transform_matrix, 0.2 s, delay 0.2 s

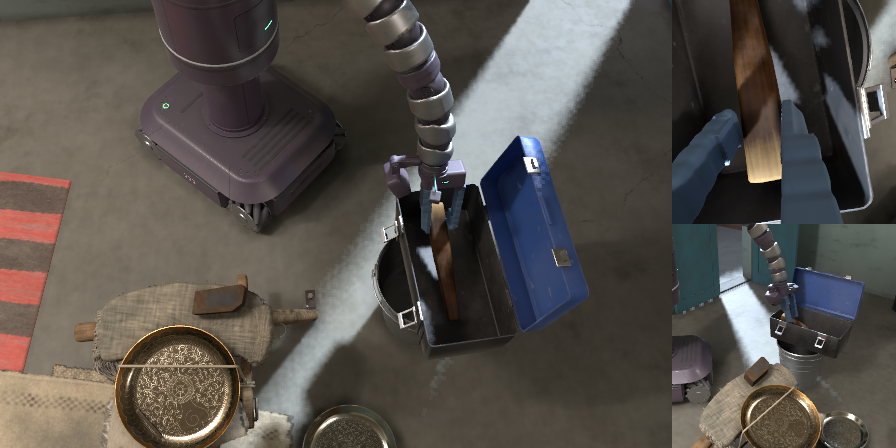R 692 -27 364, 23 -22 -95, -70 -71 0, 45. Camera 1013 -798 1938, -28 36 -89, 77 63 1
matrix: 0.675 -0.701 0.229 0.692 -0.666 -0.713 -0.220 -0.027 0.317 -0.005 -0.948 0.364; gripper: 0.045

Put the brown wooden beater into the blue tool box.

matrix: 0.673 -0.686 0.277 0.669 -0.636 -0.728 -0.257 -0.043 0.378 -0.003 -0.926 0.320; gripper: 0.035
